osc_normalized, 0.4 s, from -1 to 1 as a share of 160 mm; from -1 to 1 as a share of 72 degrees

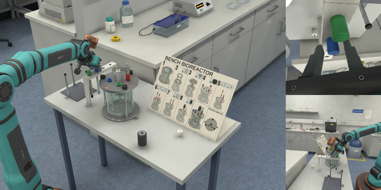R 563 389 196, 49 38 -79, -61 79 0, 38. Camera -20 -1125 1072, 41 73 -55, 86 -51 -3

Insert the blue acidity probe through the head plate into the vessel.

[-0.001, 0.000, -0.003, 0.000, 0.000, 0.000, 1.00]
